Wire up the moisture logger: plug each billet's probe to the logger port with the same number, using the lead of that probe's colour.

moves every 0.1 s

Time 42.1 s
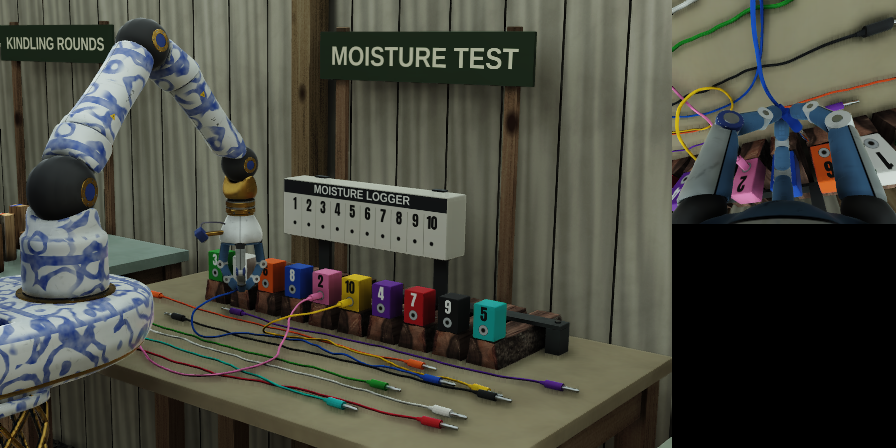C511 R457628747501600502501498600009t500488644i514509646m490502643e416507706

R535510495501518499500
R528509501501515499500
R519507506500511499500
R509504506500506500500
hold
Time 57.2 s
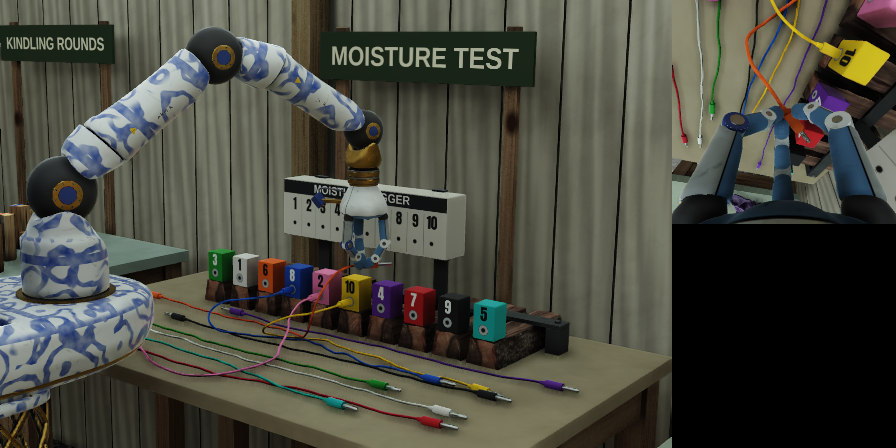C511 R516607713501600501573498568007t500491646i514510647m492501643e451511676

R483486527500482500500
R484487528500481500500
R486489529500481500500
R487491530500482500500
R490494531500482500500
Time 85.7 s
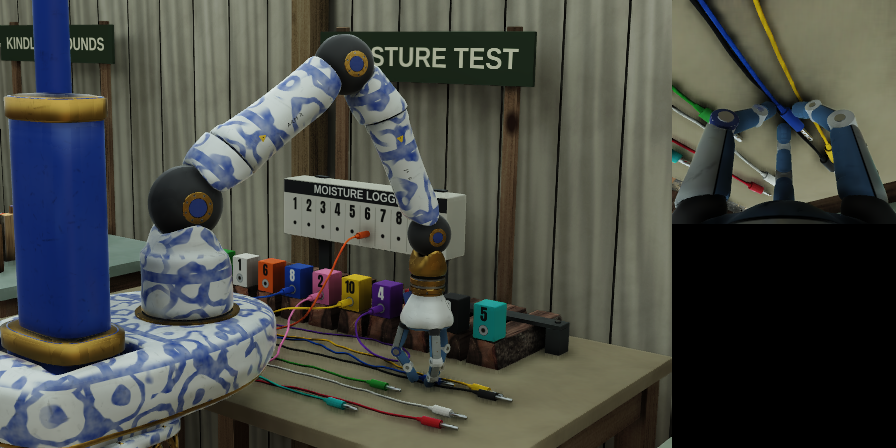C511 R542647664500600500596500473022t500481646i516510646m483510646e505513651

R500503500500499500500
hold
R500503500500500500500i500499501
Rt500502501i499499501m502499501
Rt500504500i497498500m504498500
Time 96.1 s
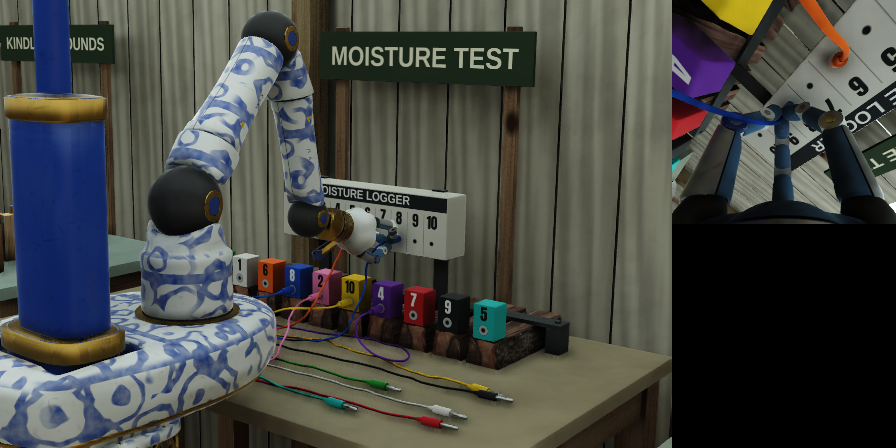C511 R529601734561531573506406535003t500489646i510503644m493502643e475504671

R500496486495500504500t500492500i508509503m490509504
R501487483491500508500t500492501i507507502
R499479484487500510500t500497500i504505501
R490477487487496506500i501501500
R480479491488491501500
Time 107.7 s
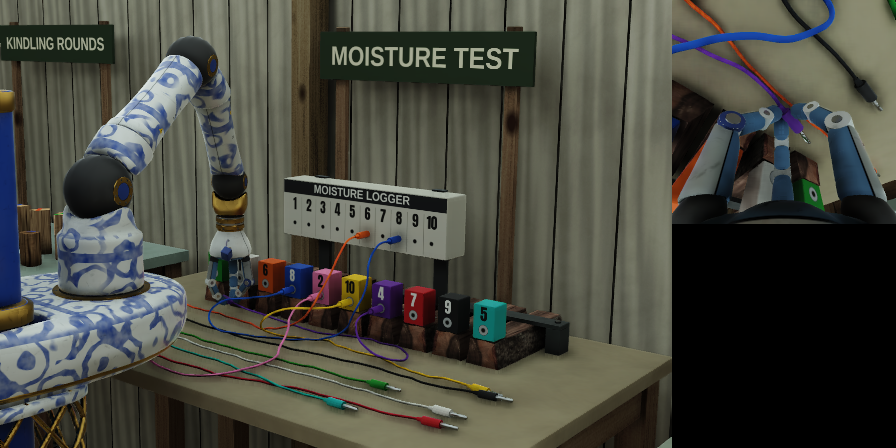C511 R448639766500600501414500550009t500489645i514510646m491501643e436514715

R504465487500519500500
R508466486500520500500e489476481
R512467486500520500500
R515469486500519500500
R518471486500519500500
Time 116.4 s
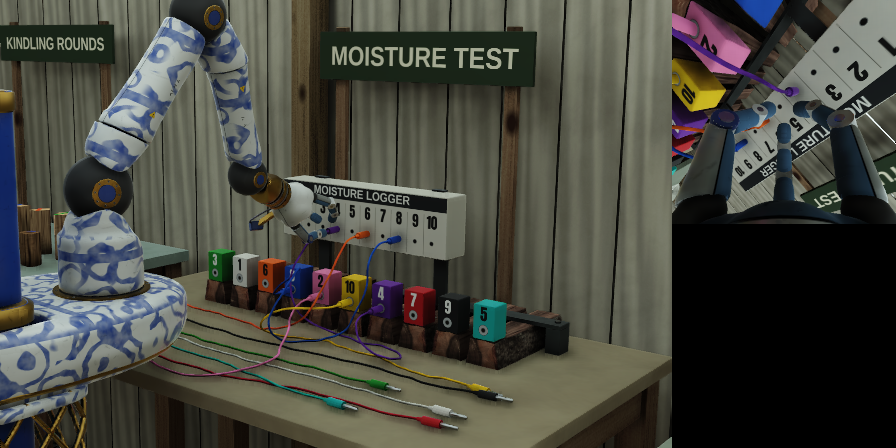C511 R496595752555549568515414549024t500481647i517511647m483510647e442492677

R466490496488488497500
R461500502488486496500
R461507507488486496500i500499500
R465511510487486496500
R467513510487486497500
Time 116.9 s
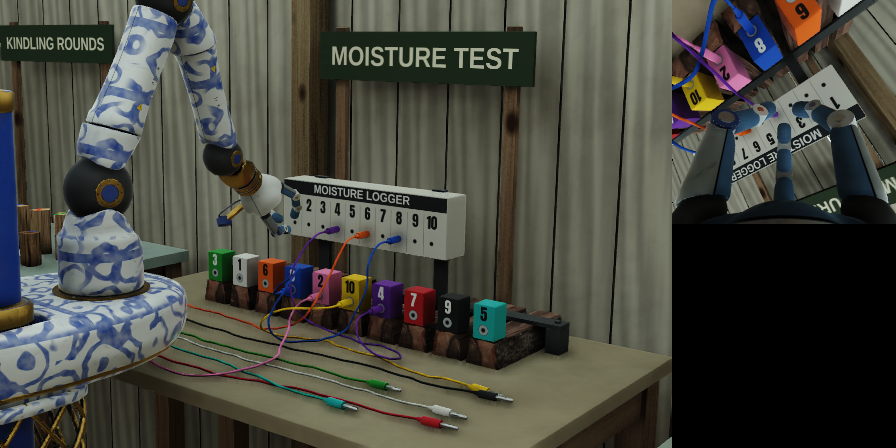C511 R476595753543560567496427568022t500481647i517510647m484510646e430487675

R467513508487486497500
R467513505487486497500
R467513503487486497500
R468514501487486498500
R469514501487486498500
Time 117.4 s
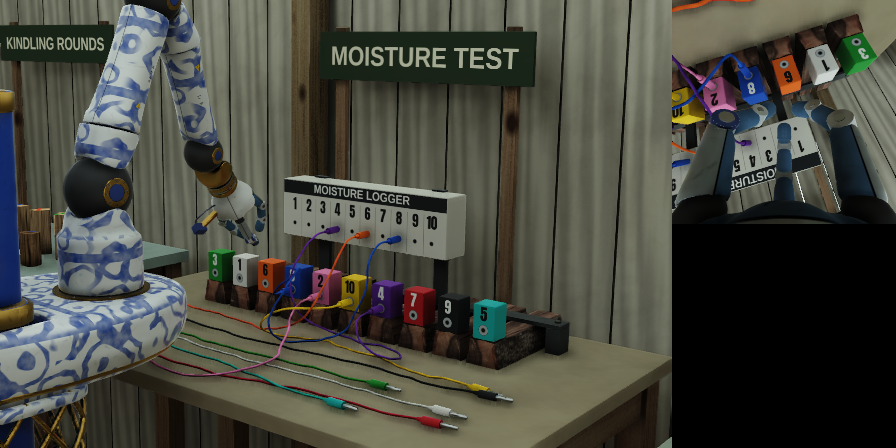C511 R458603756530574561473446579022t500481647i517509647m484510646e424486679

R472514503487486498500
R474514505487485498500
R475514506487485498500
R476514506487486499500
R477513507487486499500
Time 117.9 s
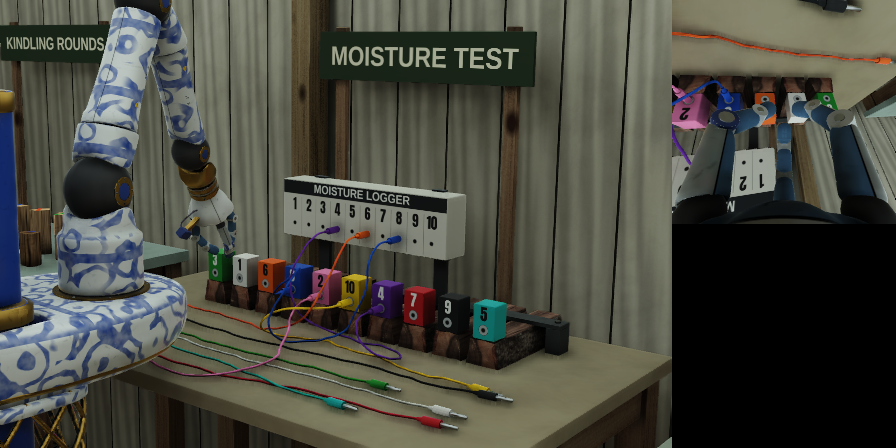C511 R444611758518586548450466580022t500481647i517509647m484510646e419488687

R478513507488485499500
R478514507488485499500
R479514506488486500500
R479514506488485500500
R480515506488485500500
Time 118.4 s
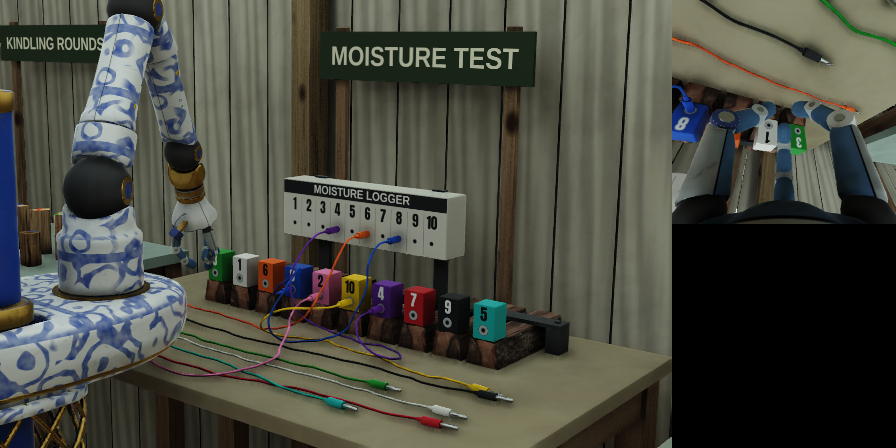C511 R433618761509594533432482571022t500481647i517509647m484510646e414492697

R481515507488485500500
R481515507489484500500e494513521
R481514507490484500500
R481515506489484500500
R483516506489484500500
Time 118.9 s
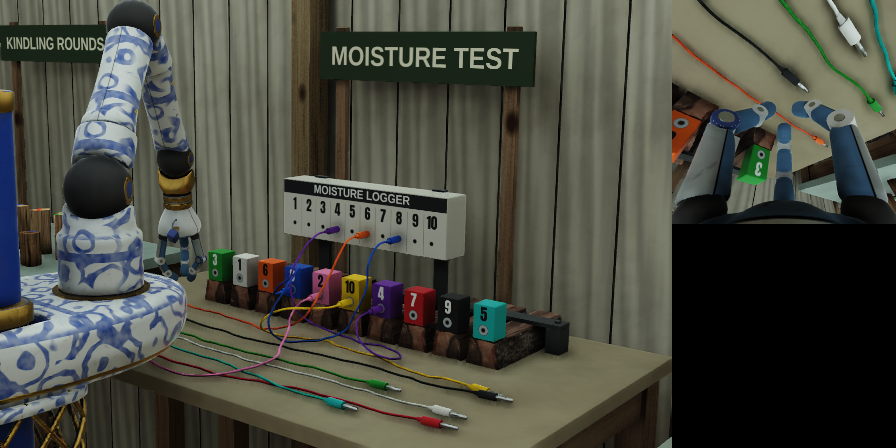C511 R422627764502599513412496548022t500481647i517509647m484510646e411499708

R485516506490485501500
R489513505492487501500
R493510502494491500500
R497506501497495500500
hold
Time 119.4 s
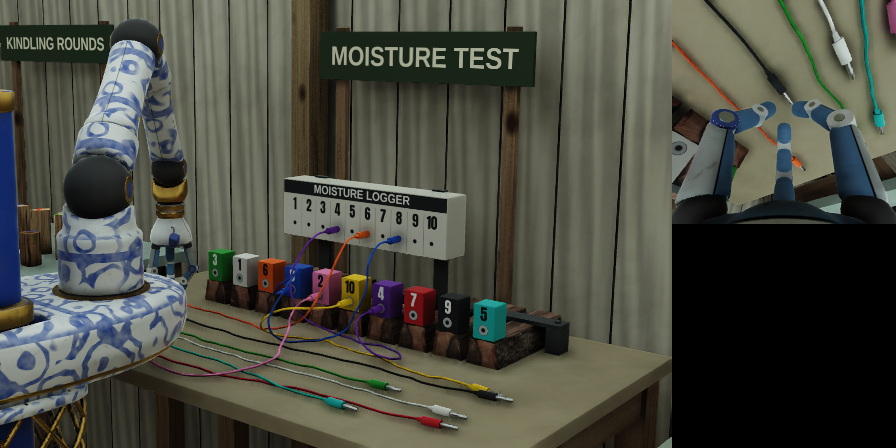C511 R416633766500600499405500530022t500481647i517509647m484510646e411506716

hold
hold
R508505493
R515511488
R516519488
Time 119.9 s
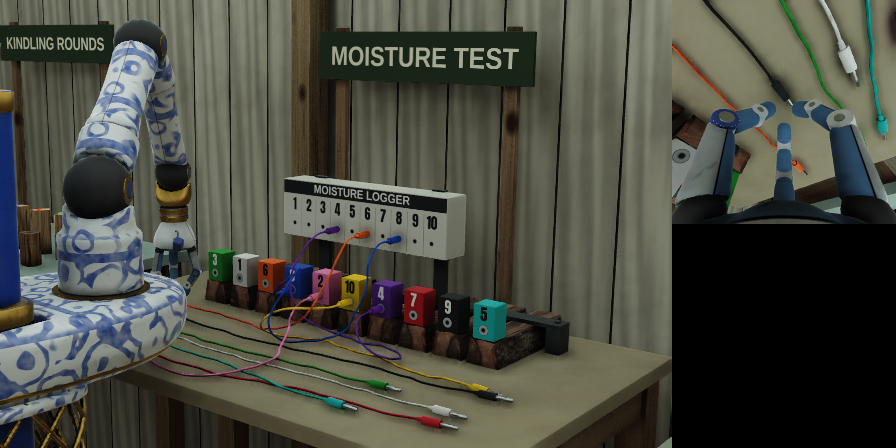C511 R420635763500600500405500530022t500481647i517509647m484510646e413507716

R511524492
R506525495
R503522497
R501516499
R500511500
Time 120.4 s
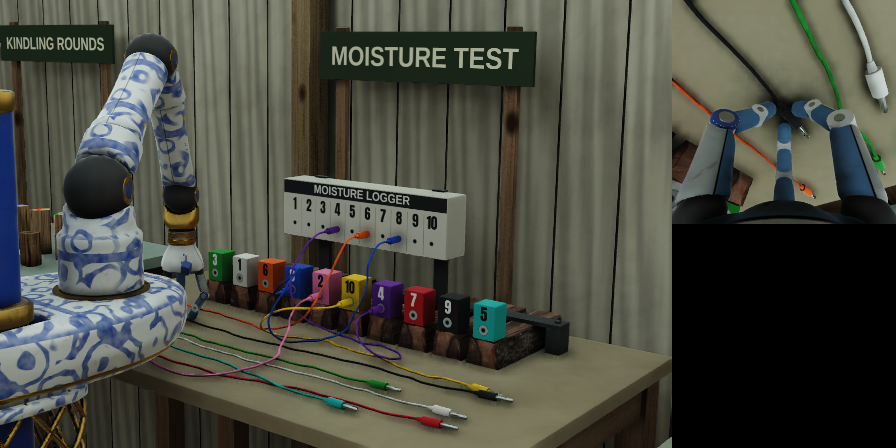C511 R423647761500600500405500530022t500481647i517509647m484510646e416513721

R500506500
hold
hold
hold
Rm499499501
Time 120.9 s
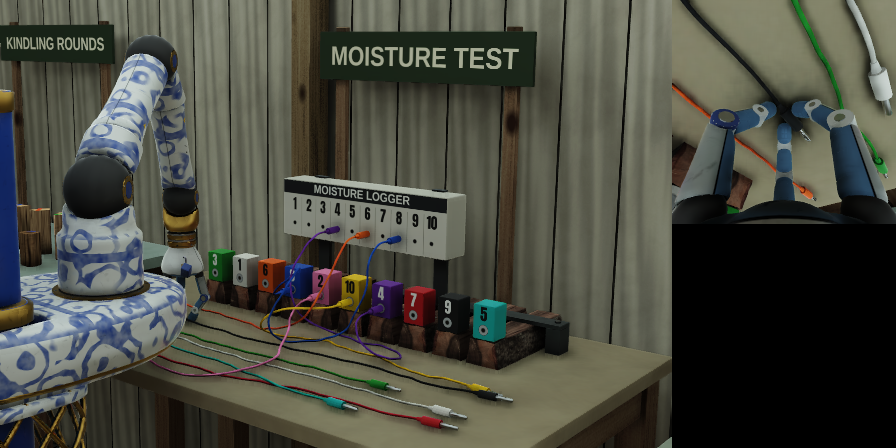C511 R423647761500600500405500530022t500481647i517509646m484510646e416514721

Rt500505500i496498500m503497500
hold
Rm504497500
Rt500505500i500501500m499500500
Rt500505500m499501500
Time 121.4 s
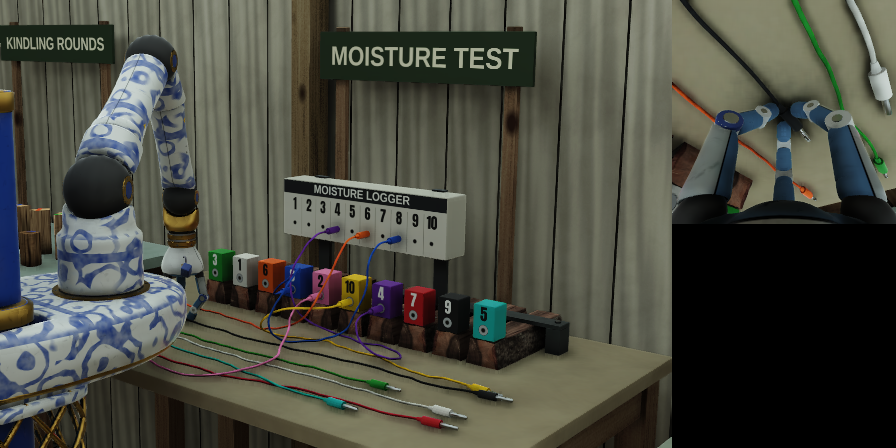C511 R423647761500600500405500530017t500485647i515509647m486508647e416514721

Rt500505500
Rt500502499i498498499m502499499
Rt500505497i492494496m508496497
Rt500508495i487491493m513493494
Rt500510495i486491492m513493493
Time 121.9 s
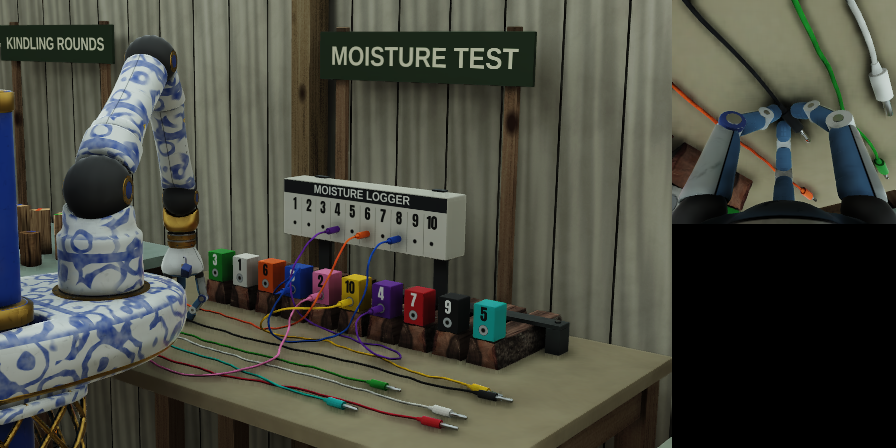C511 R423648761500600500404501530012t500488646i515509646m488506645e416514721

Ri487492494m510496495
Ri487492494m509497495
R499502500
R499500500
R496498496500501500500
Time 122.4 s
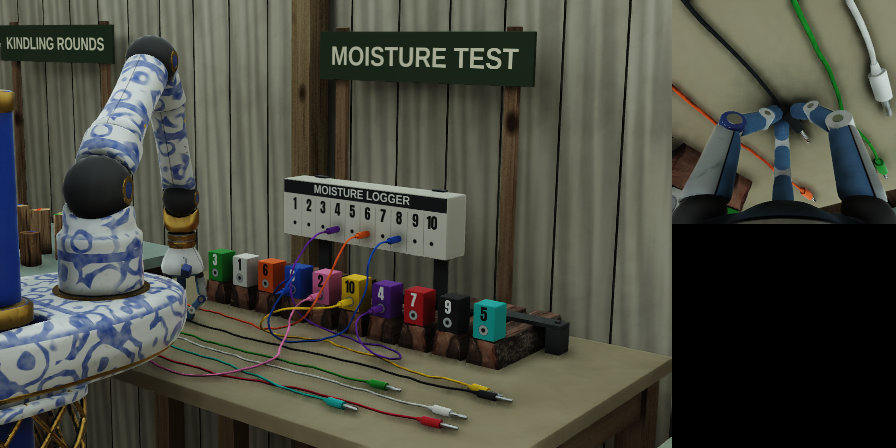C511 R423648761500600500405500530009t500490645i514509646m491502643e416514721

R490495487501504500500
R485491474501508500500
R482488461500511500500
R487487452500513500500
R497486448500514500500
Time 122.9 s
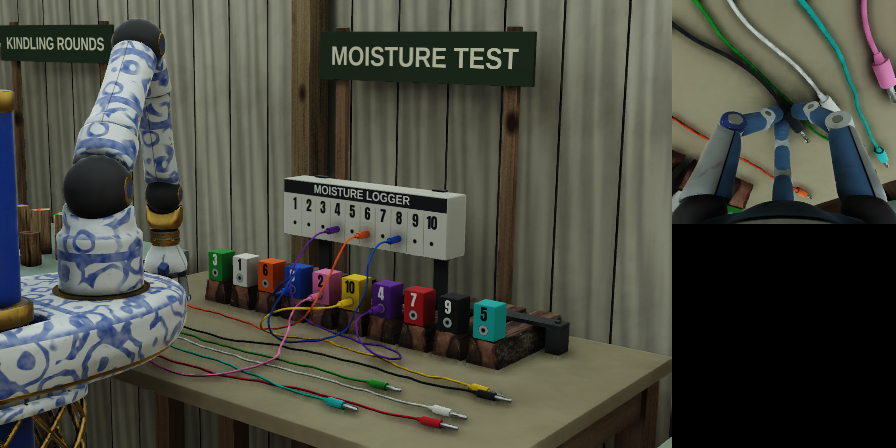C511 R416643746500600501410500544008t500490645i514510646m491502643e411505714

R509486449500514500500
R520487453499514501500
R532489462499514501500
R543490473499514500500
R549491480500514500500
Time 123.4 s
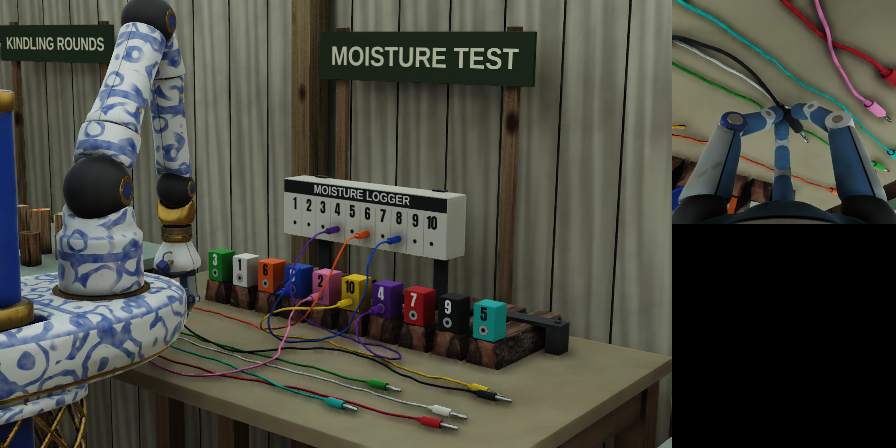C511 R426637725500600501423499563008t500490645i514510646m491502643e420496701

R550493479500514500500
R549494475500513500500
R546494471499512500500e522497481
R544494468499513499500
R541495464500513499500
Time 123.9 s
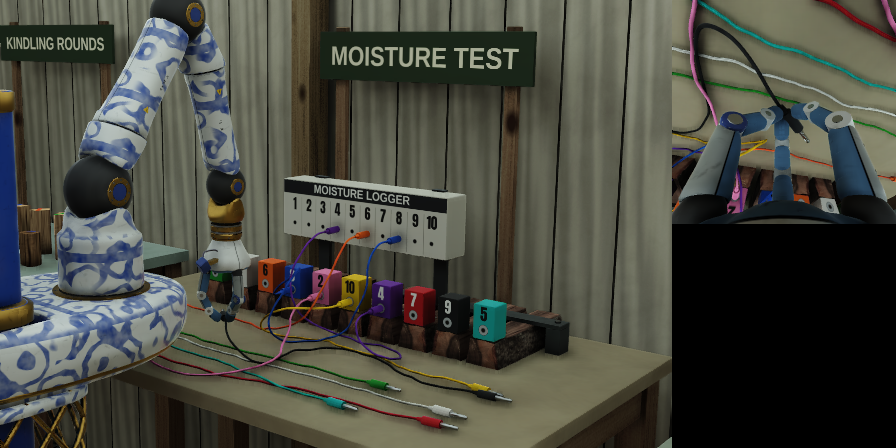C511 R454633710500600501442499582008t500490645i514510646m491502643e434494690

R541496464500514499500
R541496466500514500500
R544496471500514500500
R548497477500514500500
R552497482500514499500
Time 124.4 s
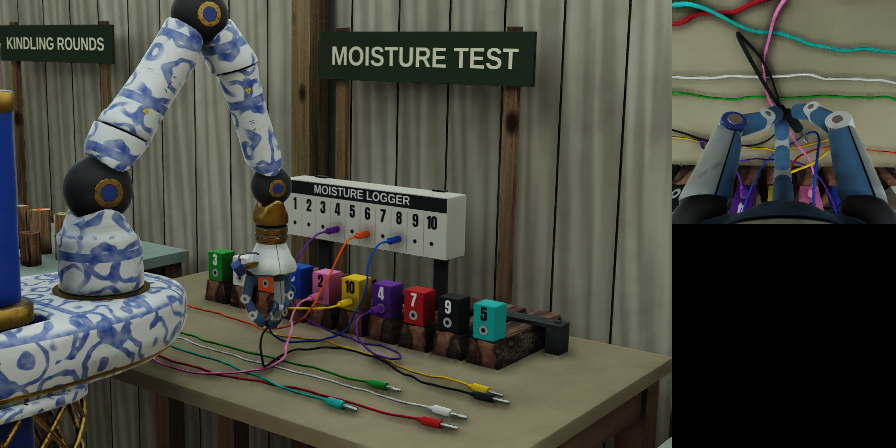C511 R477631693500600502465498593008t500490645i514510646m491502643e446494678

R553497484499514499500
R553498485499514499500
R553499487500514499500
R553499488500513499500e522517500
R554499489500513500500e522519502
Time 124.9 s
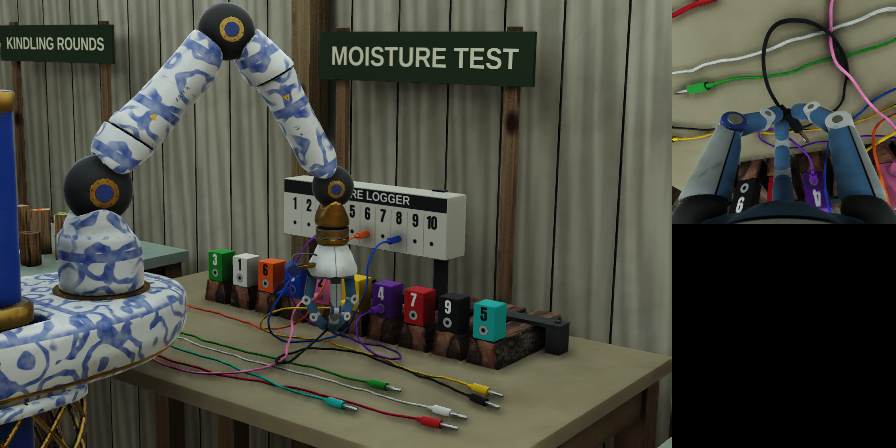C511 R505630685501600502489498599008t500490645i514510646m491502643e457501675

R554500491500514499500
R554501493500514499500
R555501495500514499500
R555503499501514499500
R548504503501512499500
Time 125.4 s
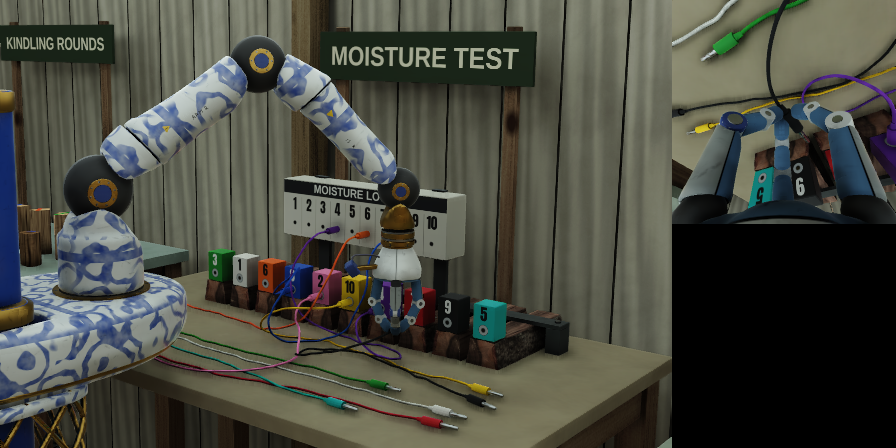C511 R534631682500600502515498599008t500490645i514510646m491502643e471516676

R536505508500509499500
R521504508500506499500
R509502505
hold
R500500500500500499500
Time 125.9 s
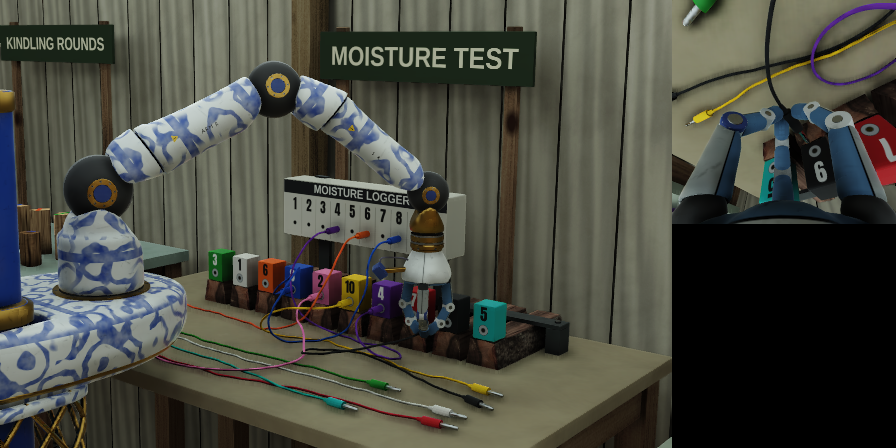C511 R544632684501600502524498597008t500490645i514510646m491502643e476525677

R499500500500500499500
hold
hold
hold
hold
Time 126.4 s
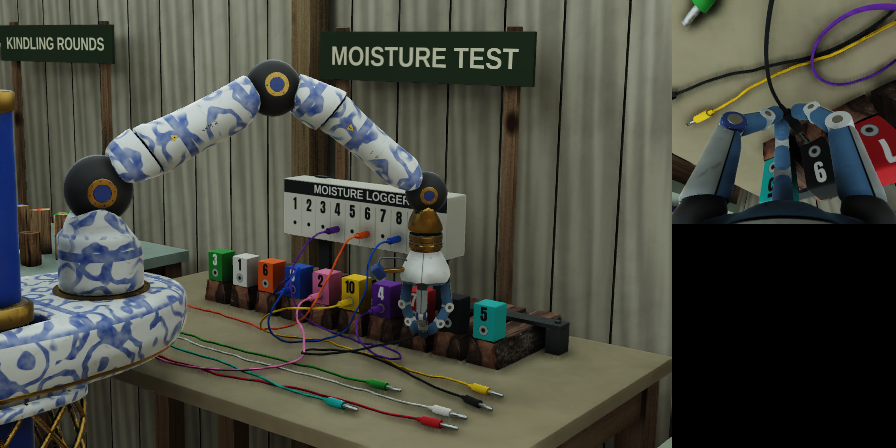C511 R544632685502600502524498597008t500490645i514510646m491502643e475524677

hold
hold
hold
R504498503
R508497506499499501500
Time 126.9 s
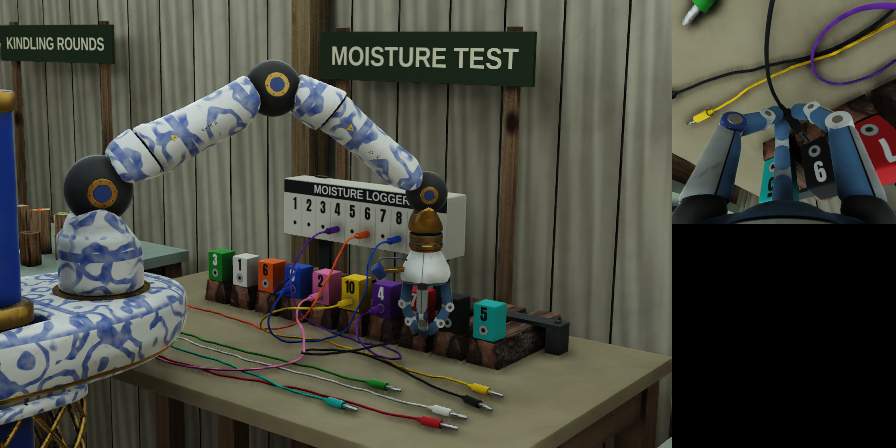C511 R544632685502600502524498597008t500490645i514510646m491502643e476524678

R509498508
R507500508
R505500507
R505499507501500499500
R505500505504500497500
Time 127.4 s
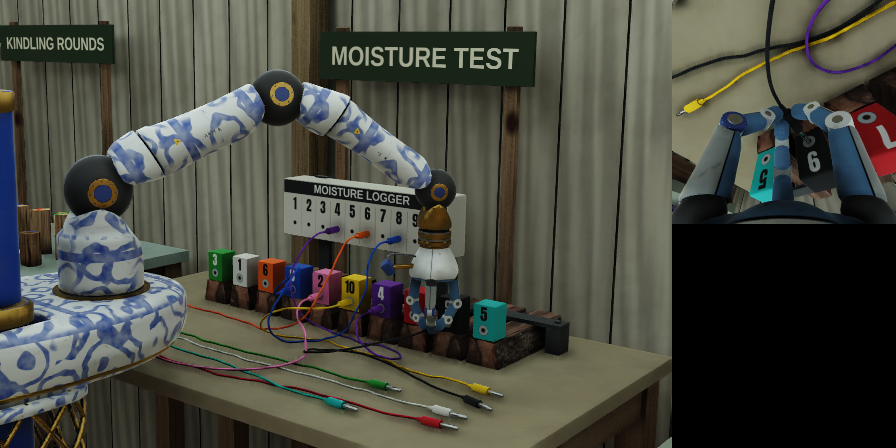C511 R548632689501600501523498597008t500490645i514510646m491502643e477528679

R503501504506500495500
R503500504505500496500
R504499505
R506500507
R506500508
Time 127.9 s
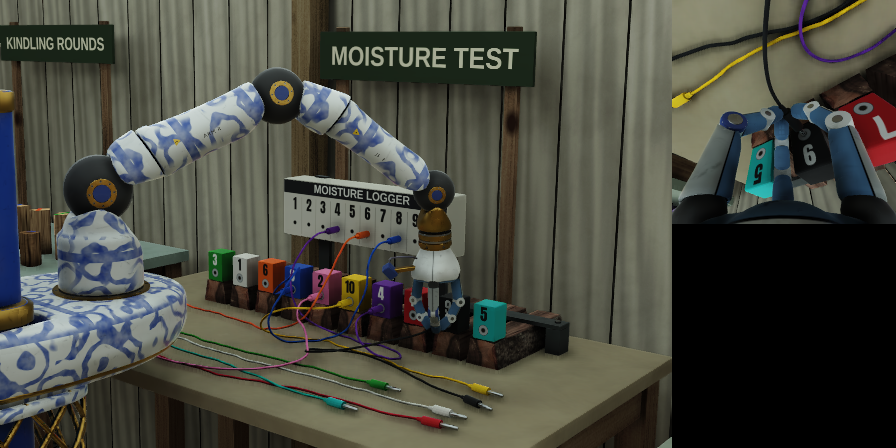C511 R550632691506600507523492597008t500490645i514510646m492501643e477528678

R504500505
hold
hold
hold
R500499501500500495500t500507497i489494495m506500498
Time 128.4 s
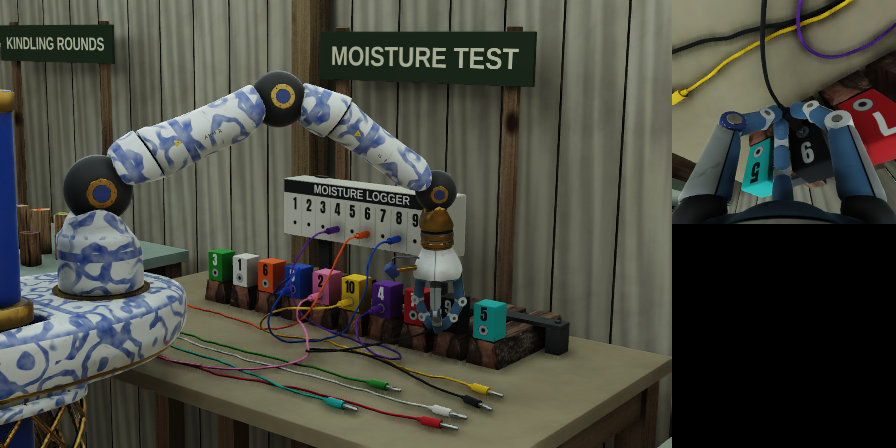C511 R551632692506600507523492597008t500489645i515509646m492501642e478529678

R499499500499500491500t500502499i496498498m502500499
R497499499499501486500t500499500i501500500m499500500
R496500499499501483500t500499500i501500500m499501500
R496500499498500481500t500498500i501501500m498501500
R496501499498499480500
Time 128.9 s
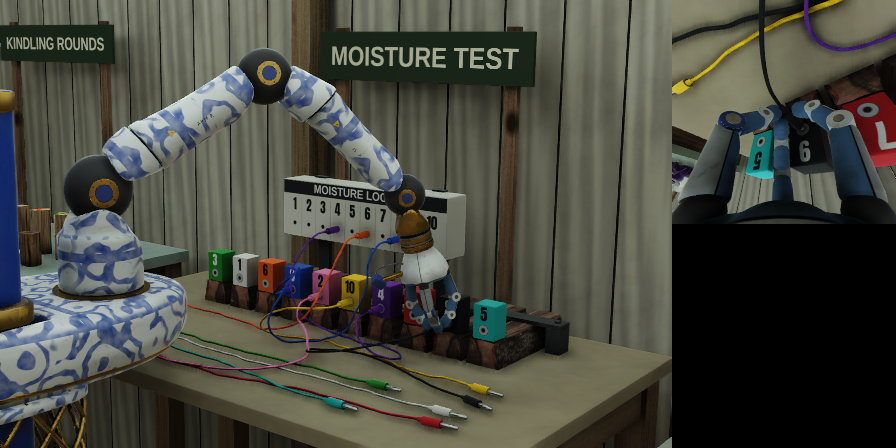C511 R551632692527596506521488597011t500488646i516510647m491501643e471518681

R496501499500499480500t500498500i501500499
R495501498501498481500
R496501497502497481500
R496502498503496481500
R497502497505495482500t500497500i499500500m498503502
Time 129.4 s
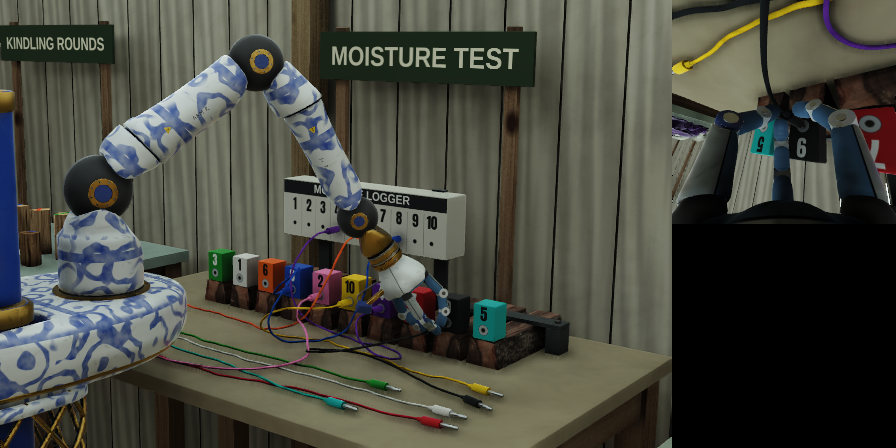C511 R549632691561579508512481597014t500486646i517510646m490502643e468514677

R497502497508493484500t500497501i498499501m496505503
R497502496513492488500
R498502496516492491500m497504502
R499501496518493495500t500499500
R498502496519494499500m499502501e510519439
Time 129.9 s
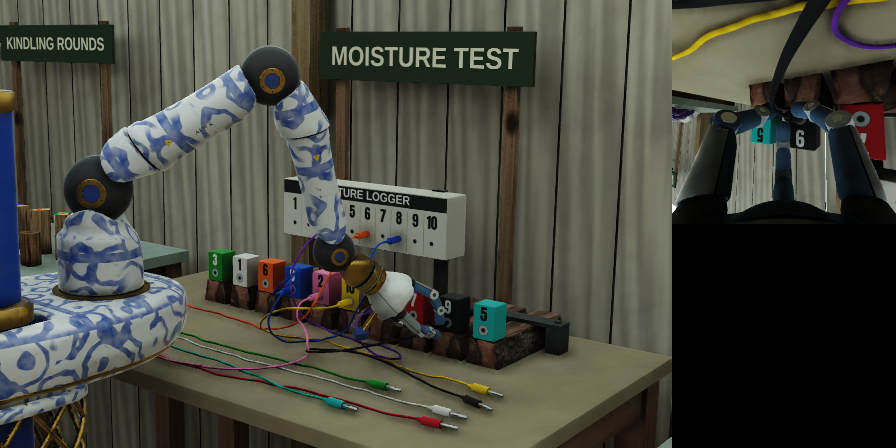C511 R548633689573561531495459591018t500483647i516509647m486507646e476519654

R499502495520495502500m499502501e506521439
R500501495520496504500
R500502496520496505500
R500502496519497505500
R500502494519498506500
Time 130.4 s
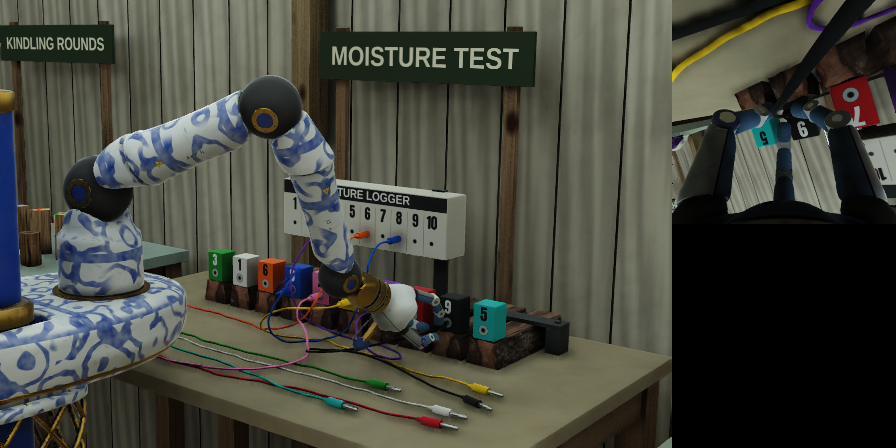C511 R547633689567549555493430571019t500482646i515509647m485509647e477530627

R500502495517499506500
R500502497511499504500
hold
hold
hold
